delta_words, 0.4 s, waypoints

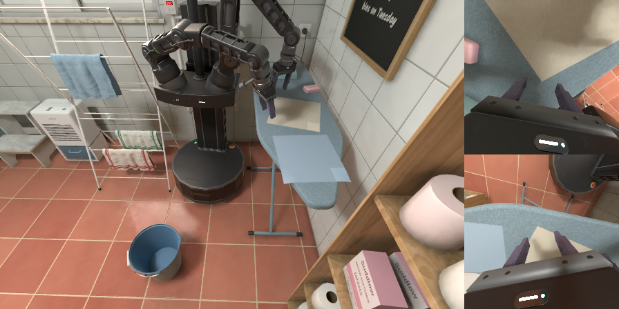R 162 528 820, 28 95 13, -41 -1 91, 62. L 246 535 1047, -6 99 11, -89 0 -46, 70. Camera 1467, 0 70 71, 100 1 0

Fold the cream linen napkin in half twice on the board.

R right 22 down 7 away 9 ccw 4 tipright 2 L right 0 tipnear 1 close 6
